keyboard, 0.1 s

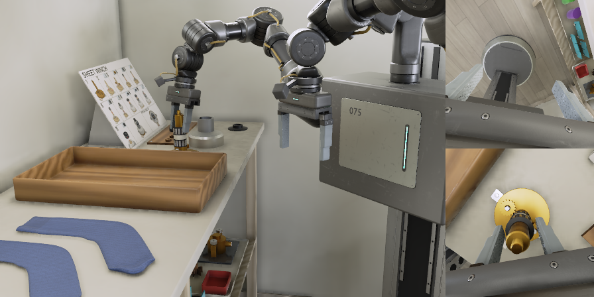R -140 368 1548, -15 98 -14, -68 0 74, 50. L 163 299 1045, 0 100 0, -57 0 82, 110. Base. Camera 468, -1 27 96, 100 2 0

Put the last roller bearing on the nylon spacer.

R> z5
